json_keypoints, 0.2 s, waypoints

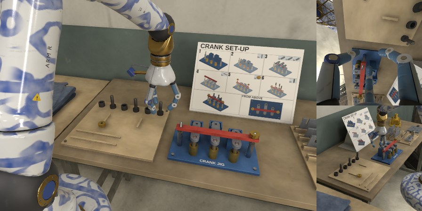R 483 -129 144, -1 1 -100, 92 -39 -1, 50, tips 0 -33 147, 29 16 147, -29 16 147. Base. Camera -106 -269 537, 81 20 -54, 24 -97 0
{"arm": {"points": [483.8, -129.7, 264.4, 450.8, -115.1, 144.7, 515.4, -142.3, 144.0], "thumb": [0.0, -33.2, 146.8], "index": [28.6, 16.2, 146.6], "middle": [-28.7, 16.3, 146.6]}, "base": [0.0, 0.0, 0.000]}

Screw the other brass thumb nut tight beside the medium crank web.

{"arm": {"points": [484.9, -103.1, 265.1, 448.8, -102.0, 145.5, 518.7, -103.0, 144.8], "thumb": [0.0, -32.6, 146.7], "index": [28.2, 16.1, 146.5], "middle": [-28.8, 16.3, 146.6]}, "base": [0.0, 0.2, 0.000]}
